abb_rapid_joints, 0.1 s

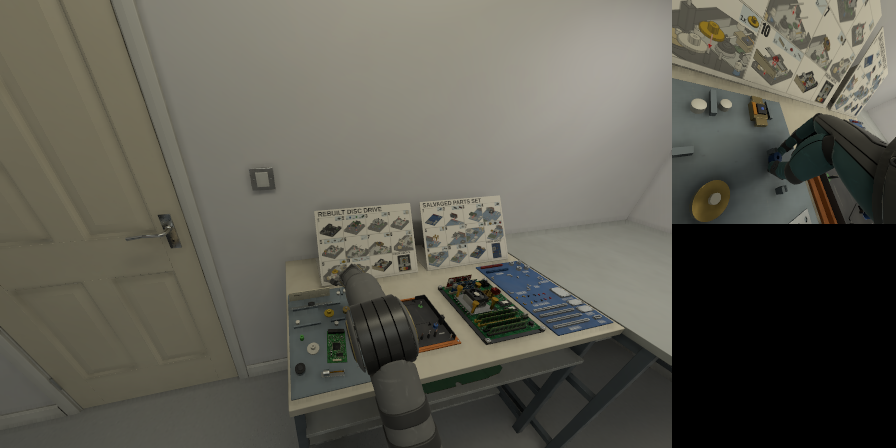R joints -18 34 -22 91 -28 35 70, 585 -68 18, 0 0 -100, 66 -75 0, 3, tips 12 28 104, 13 50 105, 6 36 61. Torso joints 427. Base. Camera 30 142 629, 87 -16 -46, -18 -98 0
MoveAbsJ [-17.5,34.3,-22.3,91.4,-27.6,34.6,69.9], vmax, fine, tool0;
g_MoveTo 2.8;
Set_thumb [12.5,27.6,104.3];
Set_index [13.1,49.8,105.5];
Set_middle [5.7,36.2,60.5];
Set_torso [427.2];
Set_base [0.0,0.0,0.0];

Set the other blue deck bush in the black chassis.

MoveAbsJ [-17.4,33.5,-22.1,91.2,-27.4,35.4,69.2], vmax, fine, tool0;
g_MoveTo 0.2;
Set_thumb [13.5,33.4,102.3];
Set_index [14.1,43.3,103.5];
Set_middle [5.7,36.2,58.1];
Set_base [0.0,-0.2,0.0];
